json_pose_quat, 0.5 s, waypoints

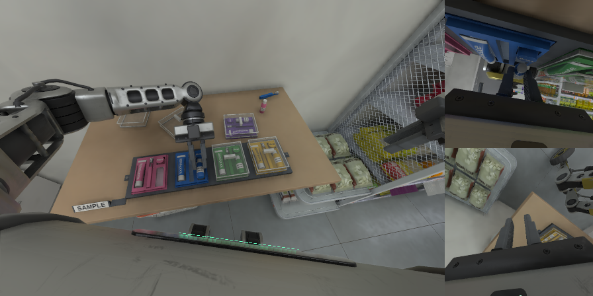R 365 -377 136, 7 16 -98, -91 42 0, 21. L 304 101 33, -79 -22 -57, 27 -96 0, 20. Base. Head 7 56. Camera 110 8 431, 55 7 -83, 12 -99 0
{"right": {"position": [0.365, -0.377, 0.136], "rotation": [0.074, -0.536, 0.840, 0.048], "gripper": 0.021}, "left": {"position": [0.304, 0.101, 0.033], "rotation": [0.063, 0.878, 0.122, -0.458], "gripper": 0.020}, "base": [0.000, 0.000, 0.000], "head": [0.119, 0.985]}

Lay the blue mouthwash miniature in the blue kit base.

{"left": {"position": [0.304, 0.101, 0.026], "rotation": [0.065, 0.878, 0.124, -0.458], "gripper": 0.017}}
